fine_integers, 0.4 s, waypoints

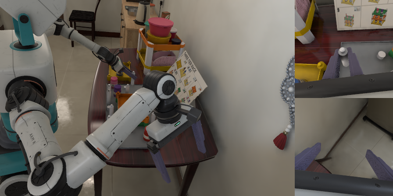R 427 -546 1110, 33 -26 -91, -94 -22 -27, 128. L 645 308 866, 76 -12 -64, -16 -99 0, 20. Base. Camera 94 -864 1626, 41 71 -58, 90 -42 12
42706,-54573,110961,-23567,19550,-6760,12800,64495,30766,86645,27782,-2218,12940,2049,0,0,0

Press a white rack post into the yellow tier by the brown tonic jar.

42688,-54582,110938,-23564,19548,-6761,12800,66384,37119,89728,28364,-419,13191,1046,18,1,2
